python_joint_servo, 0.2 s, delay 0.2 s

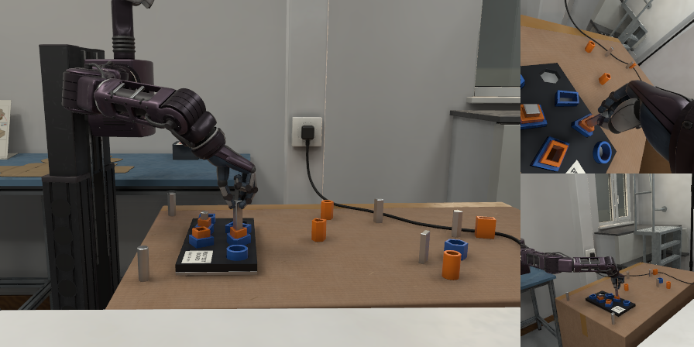R joints 82 79 -90 58 126 -60 -61, 474 -522 104, 3 1 -100, 88 48 3, 4, tips 13 30 104, 21 48 106, 5 47 105, -8 35 49, -18 35 45. Torso joints 681. Base. Camera 616 -1364 321, -11 98 -19, 99 12 1
arm.servo_j([1.434, 1.373, -1.569, 1.012, 2.197, -1.042, -1.064])
arm.gripper.move(0.004)
arm.move_thumb(0.013, 0.030, 0.104)
arm.move_index(0.021, 0.048, 0.106)
arm.move_middle(0.005, 0.047, 0.105)
arm.move_ring(-0.008, 0.035, 0.049)
arm.move_little(-0.018, 0.035, 0.045)
torso.move(0.681)
base.move(0.000, 0.000, 0.000)

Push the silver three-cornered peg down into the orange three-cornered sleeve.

arm.servo_j([1.360, 1.355, -1.570, 0.986, 2.255, -0.991, -1.122])
arm.gripper.move(0.000)
arm.move_thumb(0.013, 0.037, 0.102)
arm.move_index(0.020, 0.044, 0.104)
arm.move_middle(0.005, 0.043, 0.104)
arm.move_ring(-0.008, 0.034, 0.050)
arm.move_little(-0.018, 0.034, 0.045)
